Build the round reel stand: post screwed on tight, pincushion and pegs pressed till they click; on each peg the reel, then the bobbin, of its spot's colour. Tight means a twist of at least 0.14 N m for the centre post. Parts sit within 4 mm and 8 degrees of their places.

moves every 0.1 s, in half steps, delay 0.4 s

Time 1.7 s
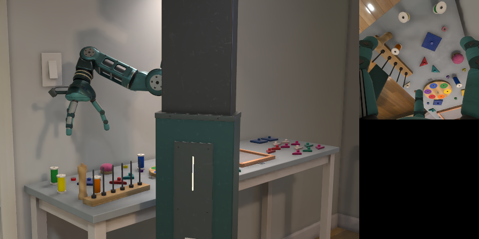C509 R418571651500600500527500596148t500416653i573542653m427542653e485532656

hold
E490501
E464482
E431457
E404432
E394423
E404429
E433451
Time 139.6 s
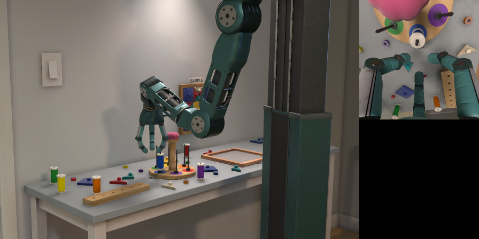C509 R472596679501600502514501401038t500473653i524514652m477513652e523563623

R431512417498476501500
R431510417498476501500
R431510417498478501500
R432510418498480501500
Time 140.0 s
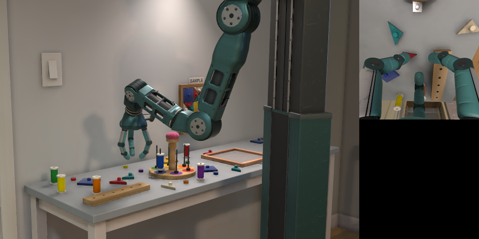C509 R457598660500600501534501406039t500473653i524514652m476514652e520563617

R439510428498484501500
R449508443498488501500
R465508461498492501500
R480508475498494501500
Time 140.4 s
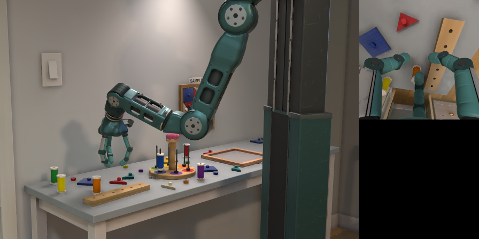C509 R442600642500600501550501413039t500473653i524514652m476514652e513561613

R489506488
hold
R500500500500500500500
hold
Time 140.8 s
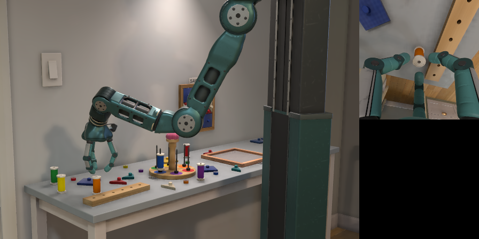C509 R434602632500600500556500417039t500473653i524514652m476514652e508559610

R501500502
R503508500
R504518502
R503526500
R501528502
R500524500
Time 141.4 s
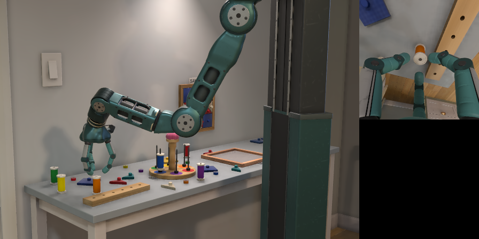C509 R433603632500600500556500417039t500473653i524514652m476514652e508559610

R500518500t500503500i498499500m502499500
R500510500t500509500i494496500m507496500
R500504500t500512500i490495500m510494500
Rt500506500i490494500m509495500
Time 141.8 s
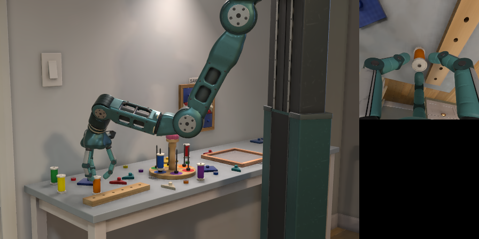C509 R434609632500600500556500417039t500473653i524514652m476514652e509560610

Rt500505500i496498500m505497500
Rt500503498i498499498m503498498
Rt500507497i494496496m507496496
Rt500509495i489494494m511493493
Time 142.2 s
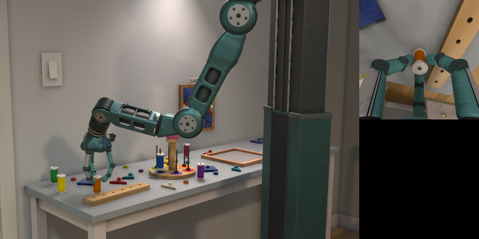C509 R434610632500600500556500417022t500482653i517510653m483510653e509560610

hold
R500498500
R500486500
R500472500
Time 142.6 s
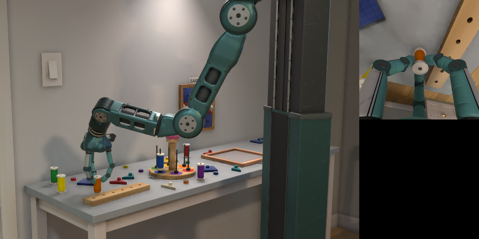C509 R434610632500600500556500417020t500483652i517510652m484509652e509560610

R500464500
R502460506
R510454520500506500500
R518450539500512500500
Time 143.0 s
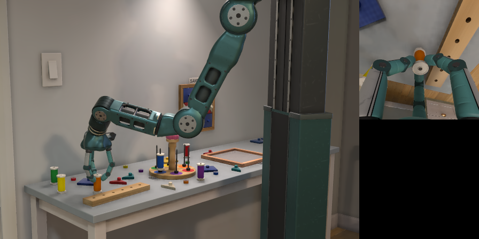C509 R434607632500600500556500417019t500484652i517510652m484509652e509560610

R529446558499516498500
R537442569500520497500
R543442575502522499500
R546446578500524500500
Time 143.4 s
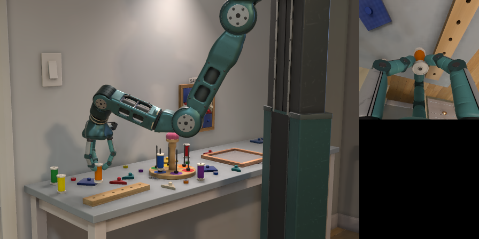C509 R436597636499600500552501415019t500484652i517510652m484509652e508559612

R550450580500524500500
R551452579502524499500
R554456579502526499500
R556458578499528498500
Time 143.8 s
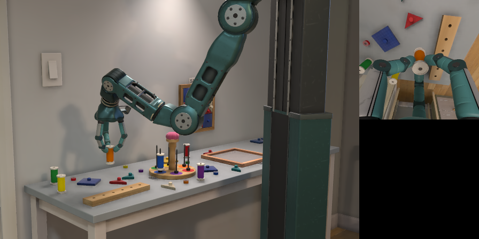C509 R445585652500600500538500407019t500484652i517510652m484509652e508558618

R559460579499528498500
R559464579502528499500
R563468578502528499500
R566472576502530499500
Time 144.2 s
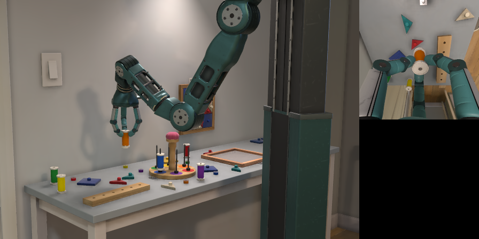C509 R457575670500600500519500402019t500484652i517510652m484509652e507556627

R568474574502530499500
R572478574500532500500
R576484571500532500500
R579490566502534499500
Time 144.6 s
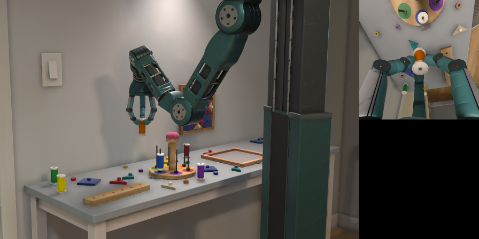C509 R470568687500600500497500400019t500484652i517510652m484509652e508553637

R580498561502534499500
R583508554500534500500
R575516543500530500500
R560520529502524499500
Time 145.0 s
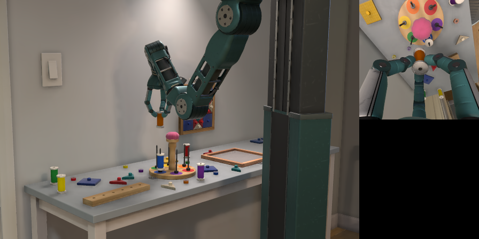C509 R487565702500600500473500404019t500484652i517510652m484509652e513551646

R539522514502516499500
R523520505502508499500
R510510500
Rt500507497i489494494m511495495
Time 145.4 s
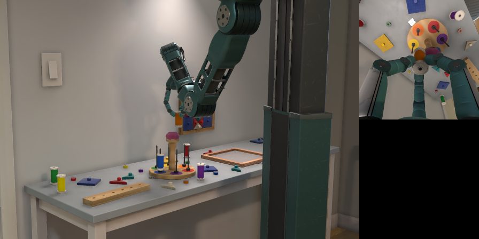C509 R503567712499600500452500412019t500484652i517510652m484509652e520551651

R500500500
hold
R500502500
R502512499498502501500
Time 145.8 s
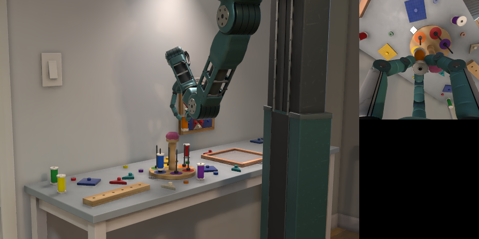C509 R506570712500600501449501414019t500484652i517510652m484509652e521552650

R502524499497502502500
R502540499497500502500
R502550499
R502544499
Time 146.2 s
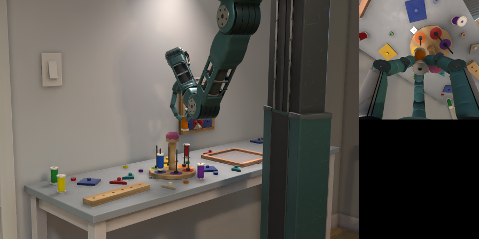C509 R506571712500600500449500414019t500484652i517510652m484509652e522552650

R499532498
R499522498
R500518500
hold
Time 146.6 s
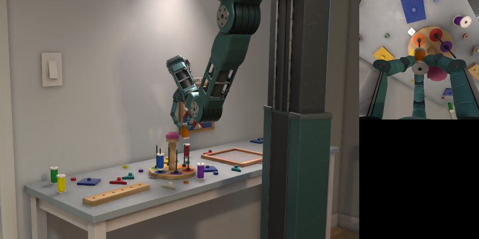C509 R506580712499600499449498414019t500484652i517510652m484509652e524555646

hold
hold
hold
R500512500
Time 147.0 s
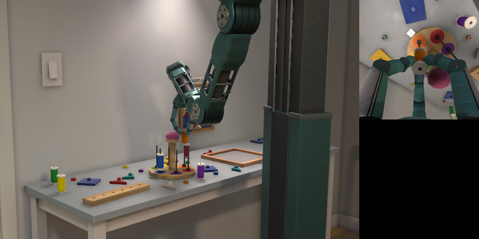C509 R506584712499600499449498414019t500484652i517510652m484509652e525556645

R500530500
R499548498
R497562500t500505498i492495496m509496496
R497564500t500502499i497498499m503499499
R497556500t500499500i501500500m499500500
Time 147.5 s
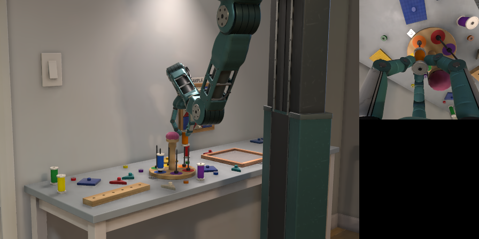C509 R506587712499600499449498414019t500484652i517510652m484509652e525556644

R499540498t500499500m499501500
R500524500t500498500i501501500m499501500
R500512500t500498500i502501500m498501500
Rt500494500i504503500m496502500
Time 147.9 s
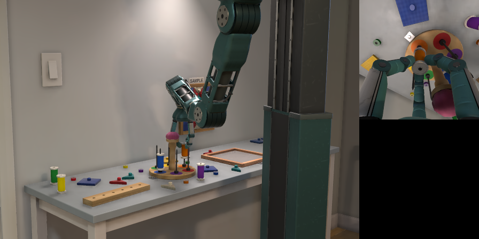C509 R505600712499600499449498414021t500483652i517510652m483510653e527558641

hold
Rt500496500i502501500
hold
R500496500t500499500
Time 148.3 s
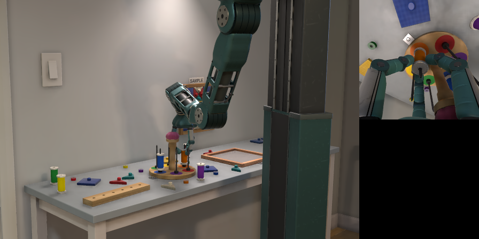C509 R505604712499600499449498414026t500480652i519511652m482511653e527559640

R500484500
R500468500t500497500i502501500m498501500
R501442502498498501500
R496418501498494501500m498501500
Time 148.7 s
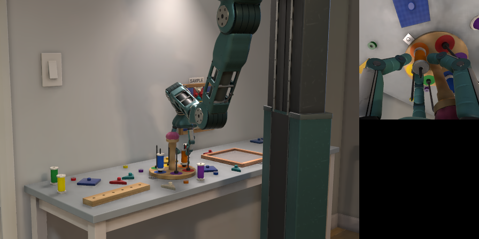C509 R505603712499600499449498414033t500475652i522513652m479512653e527559640

R481406491500486500500
R462408478500476500500
R438426465499468498500
R421448455499464498500
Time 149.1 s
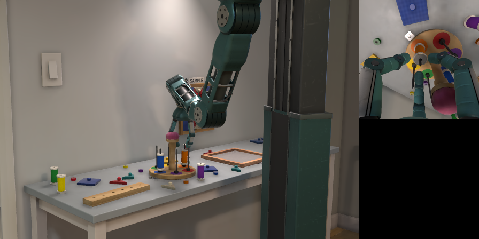C509 R505592712498600499450498413038t500473652i523514652m477513653e526557643

R414470448500462500500
R412486445500462500500
R411496443500464500500
R409502442500462500500
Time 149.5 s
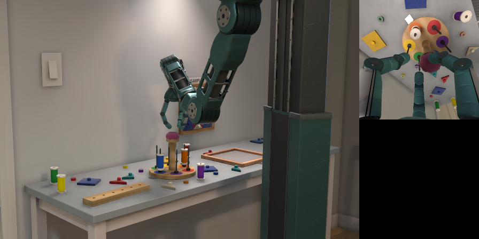C509 R493575705499600498470498404038t500472652i524514652m476514653e519554644

R410510439500462500500
R410514439498462501500
R410518436500464503500
R411520438501464502500
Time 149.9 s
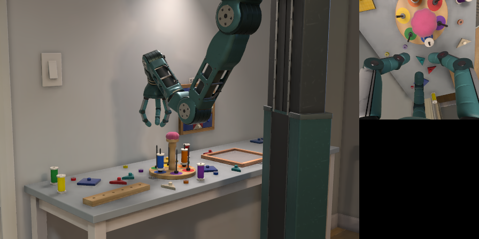C509 R474574693500600499499499400038t500472652i524514652m476514653e512554638

R413524437500464500500
R413524437498462501500
R415526436500462503500
R416528434500464503500
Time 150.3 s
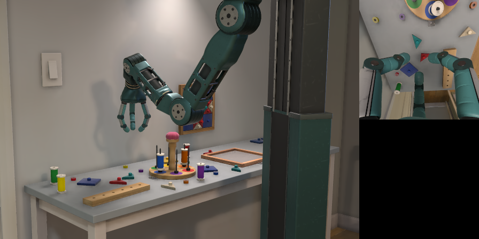C509 R454578679500600499526499404038t500472652i524514652m476514653e506554632

R418530433501464502500
R420530432501462502500
R421532434500462503500
R422534433498462501500
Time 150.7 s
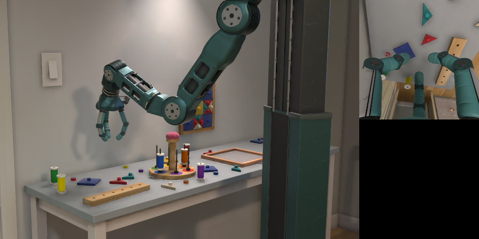C509 R435583665501600499552499415038t500472652i524514652m476514653e500552626

R424536431501464502500
R430538432501464502500
R443538440500468503500
R455536451500474503500
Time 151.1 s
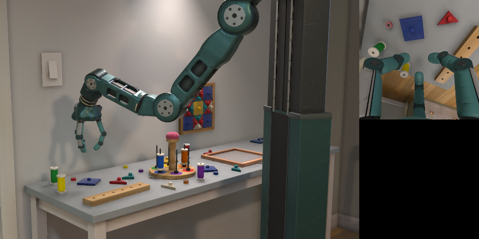C509 R418590650501600499574499433038t500472652i524514652m476514653e492548621

R472532468500484503500
R487524485498492501500
R497514495498496501500
hold
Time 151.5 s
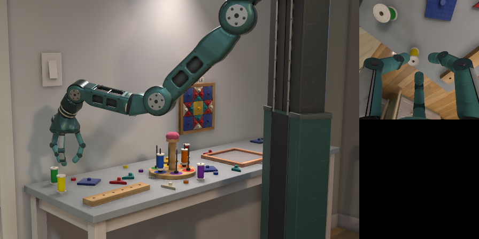C509 R405599637501600500588499453038t500472652i524514652m476514653e485543617

hold
hold
R500508500
R500518500503500500500
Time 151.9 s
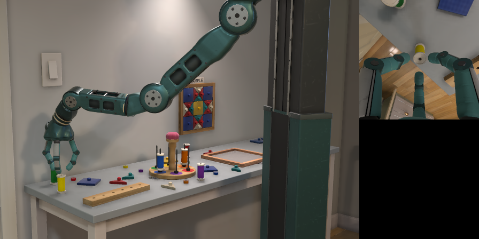C509 R403602635500600499590499456038t500472652i524514652m476514653e484542617

R500526500
R500530500500500500500
R501524502
R501518502t500503500i498499500m503498500
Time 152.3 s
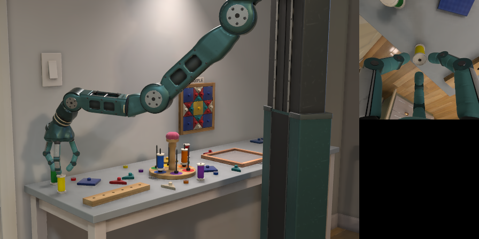C509 R403604635500600500590500456038t500472652i524514652m476514653e484542617

R500512500t500508500i493496500m508496500
Rt500512500i490494500m511494500
Rt500508500i491495500m505497500
R500500500t500505500i496498500m505497499
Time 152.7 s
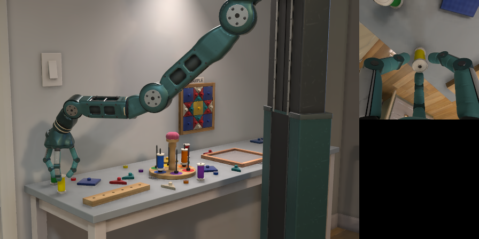C509 R404609635500600500590500456037t500473652i523514652m477513653e484541617

Rt500502498i497498498m505497497
Rt500505497i493496496m509495495
Rt500509495i489494493m512493493
Ri489494494m512493494
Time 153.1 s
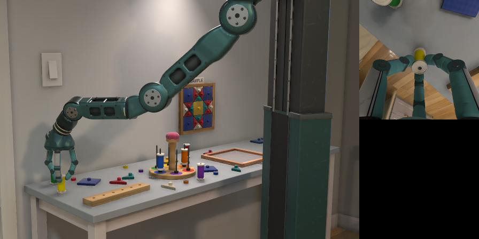C509 R403610635500600500590500456021t500482653i517510653m483510653e483541617

R500498500t500508497
R502486499
R502472499
R501464502
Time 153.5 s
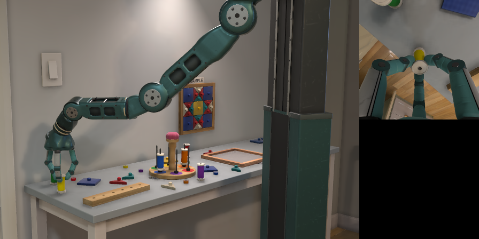C509 R403610635500600500590500456019t500483652i516509652m485509652e483541617

R506464508500502500500
R522468524500506500500
R537472542500510500500
R555472559500514500500
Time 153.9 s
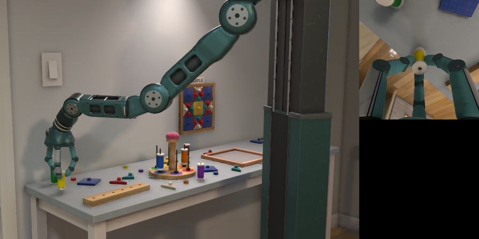C509 R404605635500600500590500456019t500483652i516509652m485509652e484542617

R564468572500518500500
R571464575499524498500
R569462573499526498500
R570460570502528499500
